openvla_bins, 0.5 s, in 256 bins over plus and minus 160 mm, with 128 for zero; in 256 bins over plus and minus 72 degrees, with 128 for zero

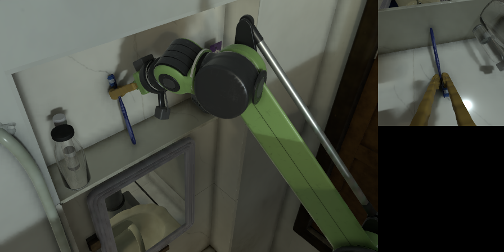R -168 -82 820, -60 10 79, -70 43 -58, 4. Camera 2328, 0 -77 -63

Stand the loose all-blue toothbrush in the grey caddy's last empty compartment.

137 125 119 129 127 127 0
